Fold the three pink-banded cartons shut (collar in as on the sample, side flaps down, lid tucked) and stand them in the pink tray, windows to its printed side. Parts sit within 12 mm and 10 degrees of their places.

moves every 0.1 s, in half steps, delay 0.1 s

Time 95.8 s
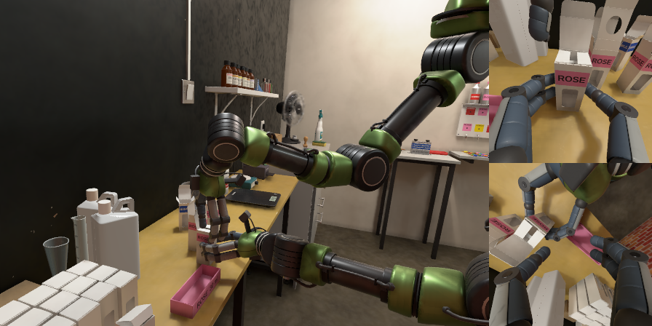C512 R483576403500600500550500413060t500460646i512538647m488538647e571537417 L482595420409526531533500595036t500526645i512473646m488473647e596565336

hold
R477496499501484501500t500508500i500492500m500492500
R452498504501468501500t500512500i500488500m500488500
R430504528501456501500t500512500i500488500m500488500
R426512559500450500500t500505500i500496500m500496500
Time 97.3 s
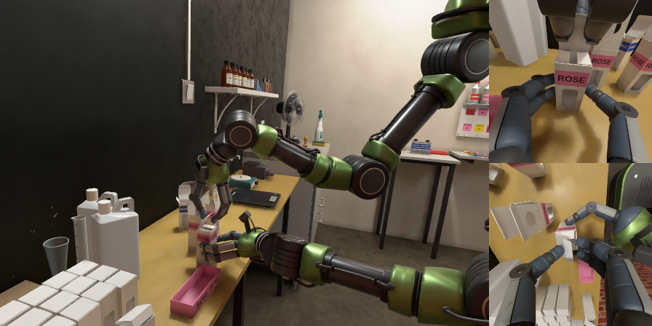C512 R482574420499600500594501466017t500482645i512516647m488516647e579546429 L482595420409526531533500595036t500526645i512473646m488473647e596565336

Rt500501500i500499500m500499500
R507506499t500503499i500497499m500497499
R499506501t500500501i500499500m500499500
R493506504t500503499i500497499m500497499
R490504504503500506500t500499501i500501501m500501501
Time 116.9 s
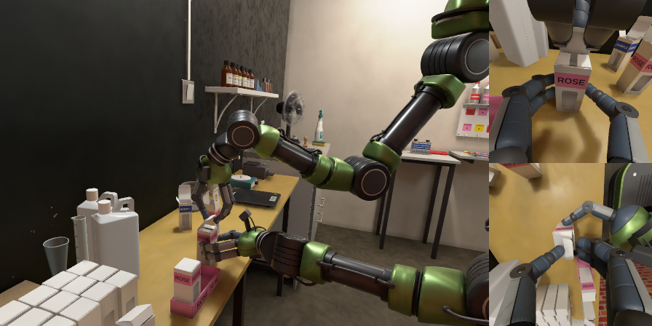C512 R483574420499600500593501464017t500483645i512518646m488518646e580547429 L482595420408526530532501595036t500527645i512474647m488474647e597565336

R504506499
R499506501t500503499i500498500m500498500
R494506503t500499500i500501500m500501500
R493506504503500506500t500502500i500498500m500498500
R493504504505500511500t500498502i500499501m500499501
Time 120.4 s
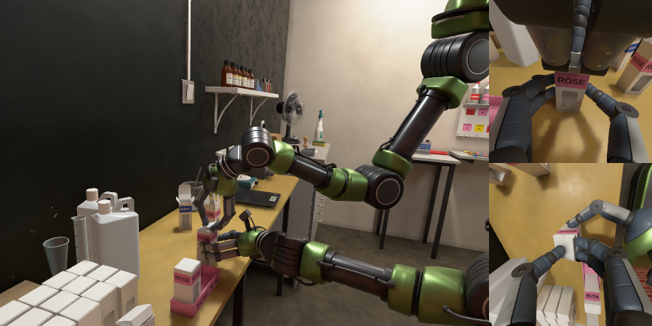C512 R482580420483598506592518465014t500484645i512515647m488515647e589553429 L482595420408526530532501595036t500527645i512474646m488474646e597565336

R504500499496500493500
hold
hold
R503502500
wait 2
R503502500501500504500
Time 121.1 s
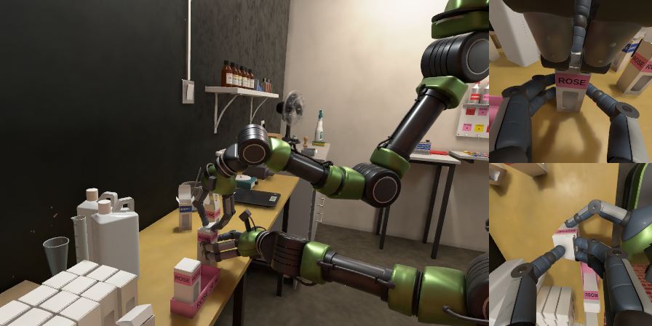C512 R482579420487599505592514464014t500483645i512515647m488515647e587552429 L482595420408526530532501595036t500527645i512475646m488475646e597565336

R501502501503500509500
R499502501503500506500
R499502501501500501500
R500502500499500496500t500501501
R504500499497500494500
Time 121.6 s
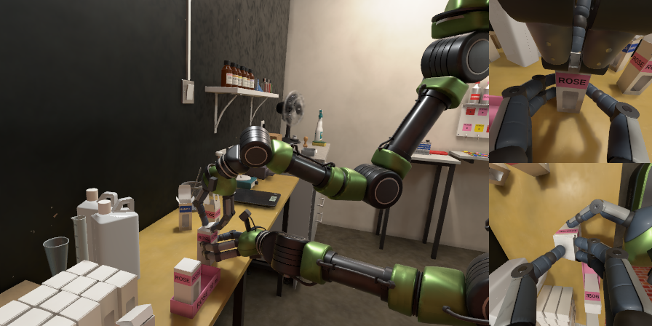C512 R482580420484599506592517465014t500484645i512515647m488515647e588552429 L482595420408526530532501595036t500528645i512475646m488475646e597565336

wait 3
Rt500499500
Rt500499500
Rt500499500
Rt500500499
hold
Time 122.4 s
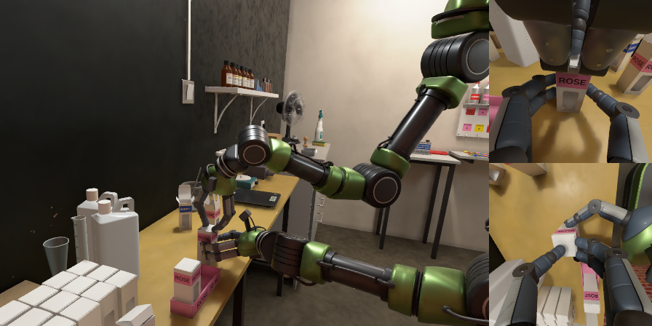C512 R482580420487599505592514464014t500484646i512515647m488515647e587552429 L482595420408526530532501595036t500528645i512475646m488475646e597565336

R501498501500500497500t500497500i500503500m500503500 Lt500496499i500503499m500503499
R498494504497500491500t500489500i500511500m500511500 Lt500499500i500501500m500501500
R493490507495498486500t500485500i500516500m500516500 L503498500t500501500i500499500m500499500
R488490508492498480500 L507498499t500502500i500498500m500498500
R486496508492498480500 L513496496t500503500i500497500m500497500
R489508505493498484500 L527492491t500504500i500496500m500496500
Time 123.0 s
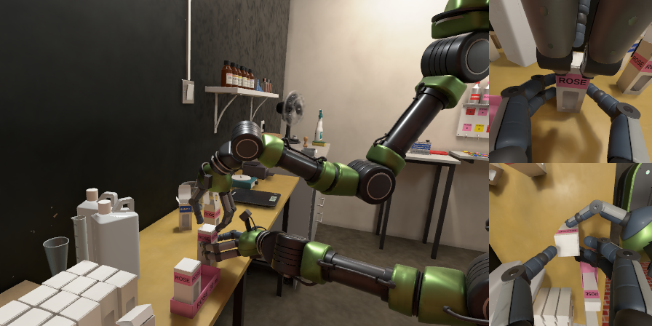C512 R481579421494600502593506465043t500470646i512529647m488529647e583549429 L483595420408526530532501595039t500530645i512473646m488473646e597565336

R493520504t500499500 L544486486t500507500i500491500m500491500
R499536501 L567480481t500506500
R501544499t500504500i500495500m500495500 L583476482i500494500
R503536500t500505500i500494500m500494500 L583478501t500502500m500497500
R503522500t500505500i500494500m500494500 L574484529
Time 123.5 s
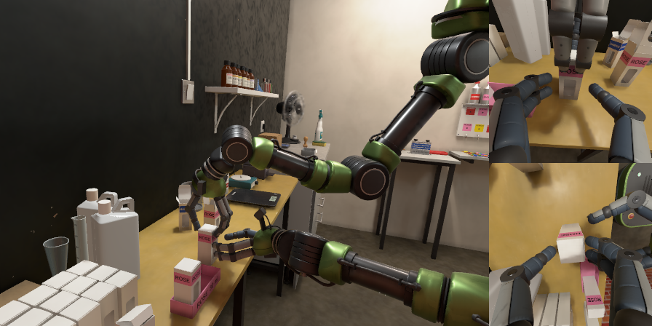C512 R480584421500600500594500465042t500470646i512529647m488529647e579547430 L493592417408526530532501595055t500537645i512464646m488464646e604564330

Rt500505500i500494500m500494500 L561488561
R501498501t500501500i500499500m500499500 L550494585
R501474501t500504499i500497499m500497499 L544496599
R502448496t500506498i500495498m500495498 L541498604
R501430477 L541496604503502500500
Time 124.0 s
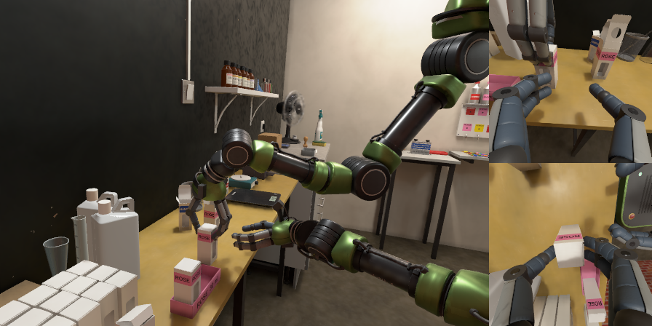C512 R480585421500600500594500465035t500473646i512525647m488526647e580547430 L504590430408526530531501595057t500537645i512464646m488464646e604564328

R501430449500498500500i500495499m500495499 L543496600
R500448412t500506499 L537496583
R499470383501496499500 L525496564
R499488366 L493500548
R501498367500496500500 L459504539
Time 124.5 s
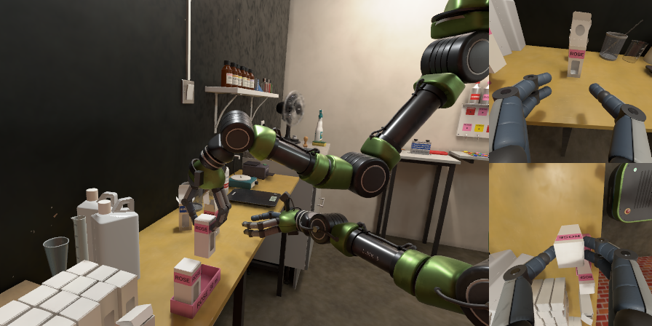C512 R479574408500600500594500467034t500474645i512525647m488525647e576544425 L510590446408525531532500595057t500537645i512464646m488463646e597565337

R503500390 L430508536
R504502419 L413510536
R504500452 L420508532
L436504525
L461502515
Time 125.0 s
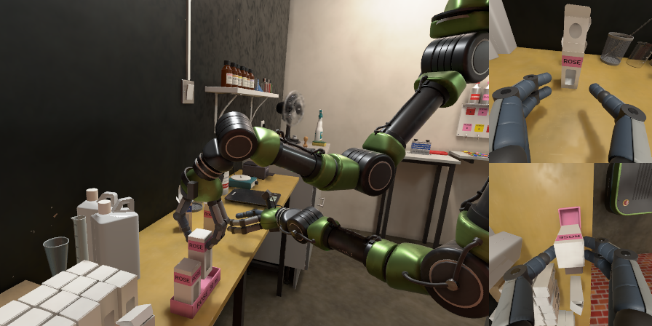C512 R480575390500600500595500468034t500474645i512525647m488525647e574540416 L496592453408526531532500595057t500537645i512464646m488463646e590563348

hold
R503498500
hold
hold
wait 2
R500514492501500501500 L487498507t500495500i500505500m500505500
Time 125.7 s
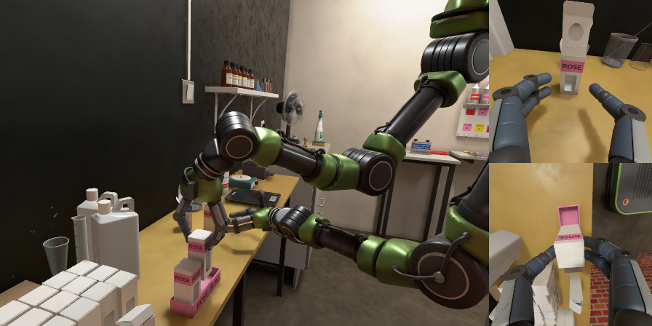C512 R480575389500600500595500468034t500474645i512525647m488525647e574540415 L492592455409526531532500595057t500537645i512464646m488463646e587562351

R498530486500500503500 L471498513
R499546484 L454502519
R499554490 L449510518t500497500
R502548496 L453510517t500499500
R501536499 L461510515t500497500i500502500m500502500
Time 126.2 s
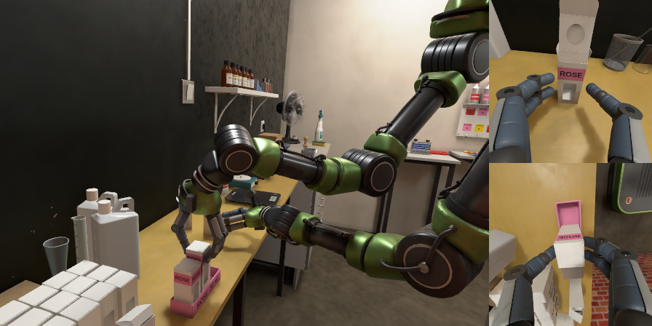C512 R479582387499600500595501468034t500474645i512525647m488525647e575540415 L486593457409526531532500595047t500532645i512468646m488468646e583561355

R503522500 L476506509t500500501i500501500m500501500
hold
Lt500501500
hold
hold
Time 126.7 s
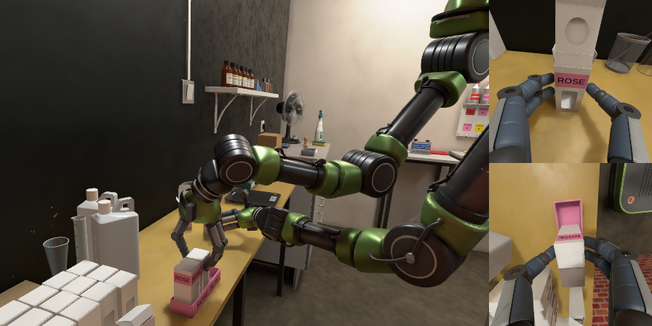C512 R479585387499600500595501468034t500474645i512525647m488525647e575540415 L481595459408526531532500595046t500532646i512469646m488469646e579559359

Rt500504499i500496499m500496499 Lt500495500i500504501m500504501
Rt500501500i500499500m500499500 Li500504500m500504500
Rt500499500i500501500m500501500 Lt500495500i500505500m500505500
Rt500498500i500502500m500502500 Lt500495500i500505500m500505500
Rt500497500i500504500m500504500 Lt500499500i500501500m500501500
Rt500496500i500505500m500505500 Lt500496499i500502499m500502499
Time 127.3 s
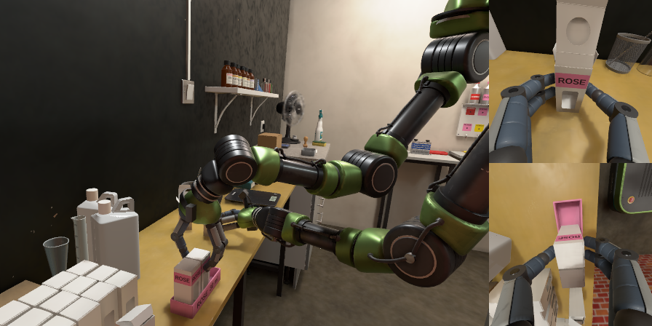C512 R479586387499600500595501468037t500472646i512526647m488527647e575541415 L481595459409526531532500595037t500527646i512473647m488473647e579559359

Lt500494498i500504499m500504499
Rm500502500
R503494500t500496500i500503500m500503500 L503496497i500505499m500505499
R501472501t500488500i500511500m500511500 L503492480t500495499
R501446501t500481500i500519500m500519500 L504486460
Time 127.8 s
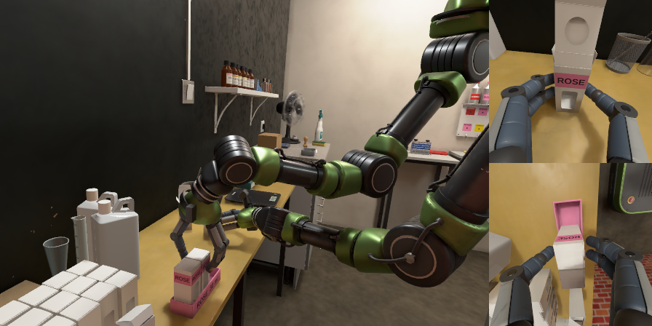C512 R479586387499600500595501468047t500468646i512532647m488531647e576541415 L481595459409526531532500595036t500526645i512473647m488473647e579559359

R504428504500506500500t500482500i500519500m500519500 L503488431
R510426507500512500500 L504490405
R517444517500524500500 L506494387
R522464526500536500500 L506496378
R526482533500544500500t500499500 L506496378
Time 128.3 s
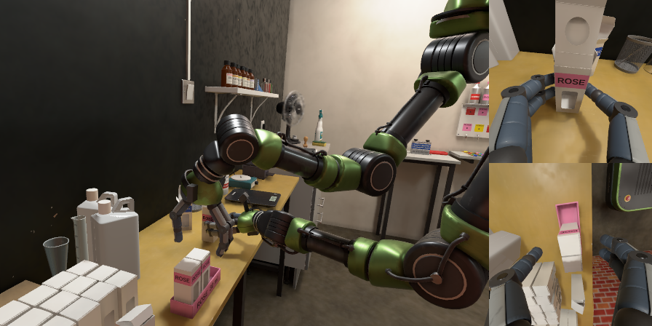C512 R480575388499600500593501463088t500447646i512552647m488552647e574540414 L482593446409526531532500595036t500526645i512473647m488473647e585562349

R529490536501548499500 L506498387
R529494536501550499500 L505500407
R530494538501550499500 L505504429
R530496538500550500500 L503506451
R530496538500548500500 L501508463
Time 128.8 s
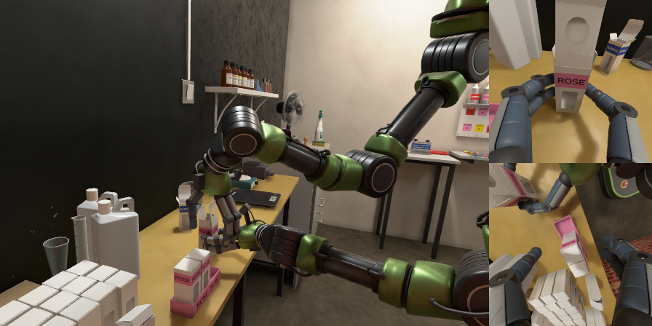C512 R485572395499600500577501436089t500446646i512553647m488553647e576541415 L482593425409526531533500595036t500526645i512473647m488473647e595564338

R529496536500548500500 L502506476
R529494536501548499500
R527494535500548497500
R527494532499544499500
R523496528500536500500
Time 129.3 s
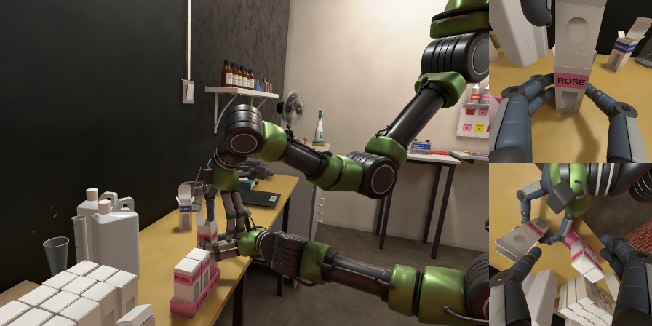C512 R490572402499600500552500415089t500446646i512553647m488553647e576542417 L482594420409526531532500595036t500526645i512473647m488473647e597565336

R518496519500526500500
R511498512
hold
hold
hold
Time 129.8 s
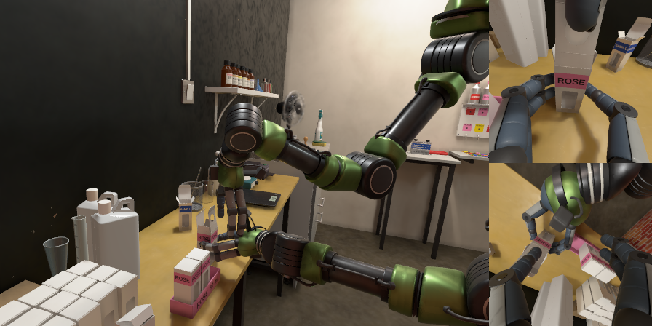C512 R493571405500600500537500407089t500446646i512553647m488553647e577542418 L482594420409526531532500595036t500526645i512473647m488473647e597565336

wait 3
R501510501500502500500
R499524501
R494534503
R490538504
R486532505
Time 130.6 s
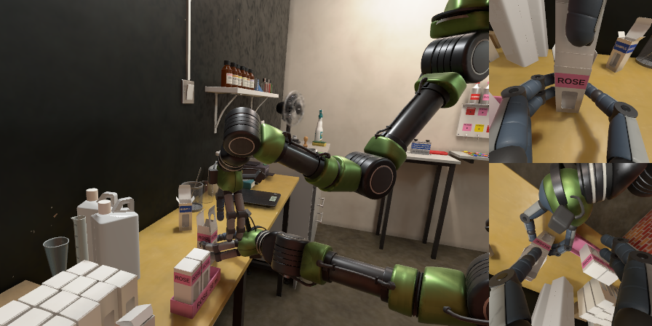C512 R493574405500600500536500407089t500446646i512553647m488553647e577543418 L482594420409526531532500595036t500526645i512473647m488473647e597565336

R481526507
R481518507
R480514505
R484512504
R490512504
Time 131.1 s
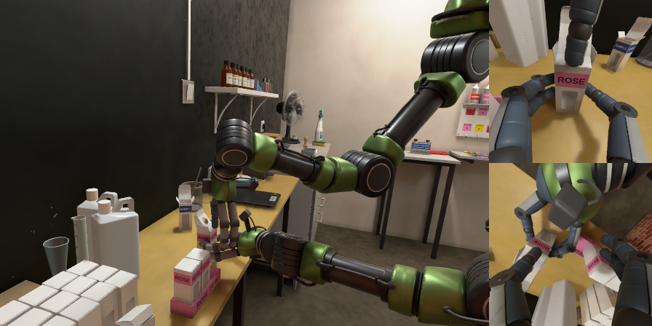C512 R489579406500600500536500407089t500446646i512553647m488553647e575541418 L482594420409526531532500595036t500526645i512473647m488473647e597565336

R494512503500500500500
R497514503
R499512501
R501512501
hold
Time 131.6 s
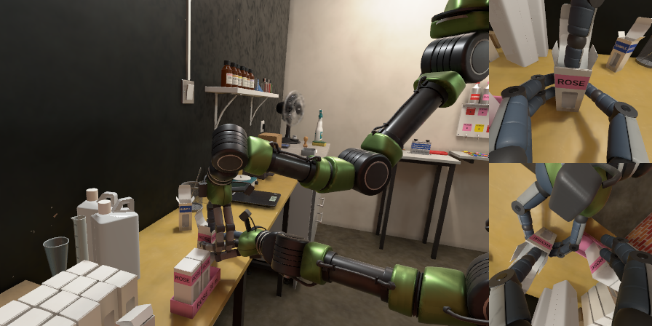C512 R487582407500600500536500407090t500446646i512553647m488553647e574540418 L482594420409526531532500595036t500526645i512473646m488473647e597565336

hold
R501492504t500499499
R498484507
R490478515
R484480521
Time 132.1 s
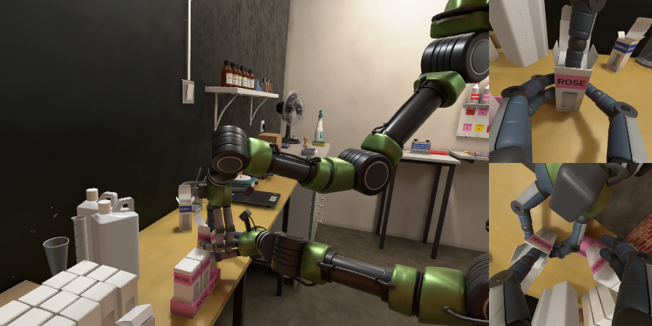C512 R487582407500600500536500407090t500445645i512553647m488553647e574540419 L482594420408526531532500595036t500526645i512473646m488473647e597565336

R484490521t500501501
R490500515
R498506507
R506510503
R510510499
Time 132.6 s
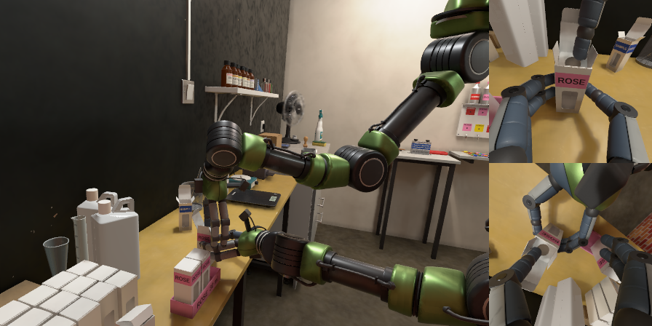C512 R484581410500600500536500407090t500446646i512553647m488553647e572539420 L482594420409526531532500595036t500526645i512473646m488473647e597565336

R511512497
R511510497
R510510499
hold
R504498499
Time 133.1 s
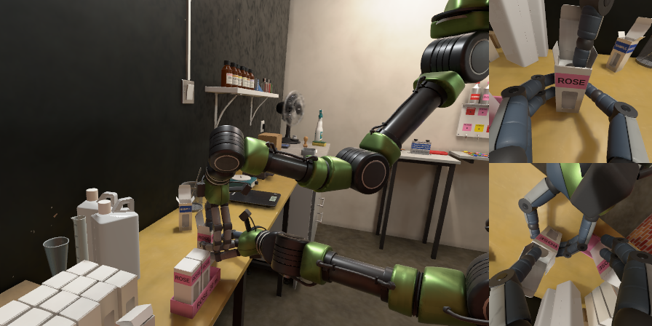C512 R486583410500600500536500407090t500446646i512553647m488553647e573540420 L482594420409526531532500595036t500526645i512473646m488473647e597565336

R500474500
R499450501
R503442511
R508452520
R509470521
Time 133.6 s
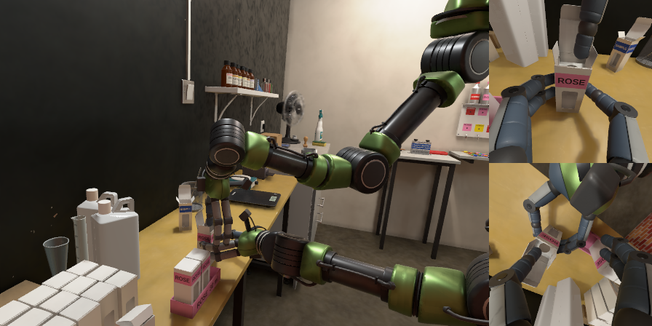C512 R486578410500600500536500407090t500446646i512553647m488553647e573540419 L482594420409526531532500595036t500526645i512473646m488473647e597565336

hold
hold
hold
R503498500
hold
hold
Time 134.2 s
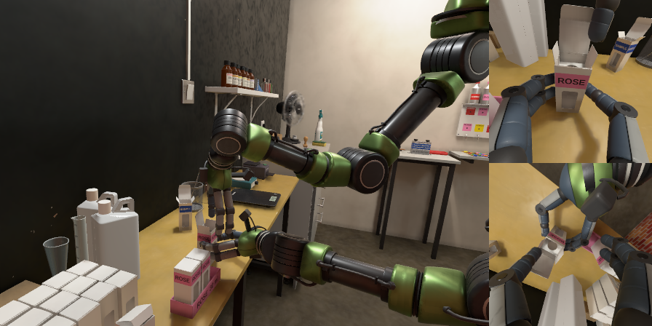C512 R486575413500600500536500407090t500446646i512553647m488553647e573540421 L482594420409526531532500595036t500526645i512473646m488473647e597565336

R507506516500504500500
R508514526500508500500
R505522517
R499526496
R495526477
R492522471
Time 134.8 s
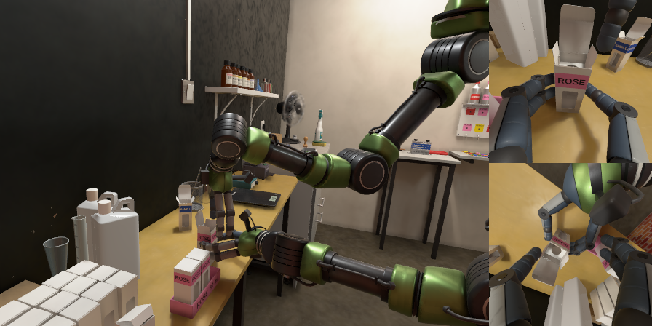C512 R487577415500600500532500405090t500446646i512553647m488553647e573541422 L482594420409526531532500595036t500526645i512473646m488473647e597565336

R494516476
R495506483t500503500i500497500m500497500
R496484482499504501500t500511500i500489500m500489500
R496466476499508501500
R490460469499512501500t500511500i500489500m500489500
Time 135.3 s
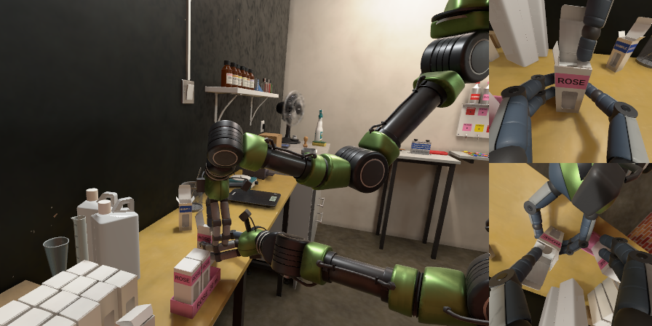C512 R485580410500600500532500405083t500449646i512549647m488549647e572539419 L482595420409526531532500595036t500526645i512473647m488473647e597565336

R484468463500512500500t500502500i500498500m500498500
R480486461t500506499i500496499m500496499
R482504467t500501500i500499500m500499500
R492518488t500504500i500496500m500496500
R502524514t500501500i500499500m500499500
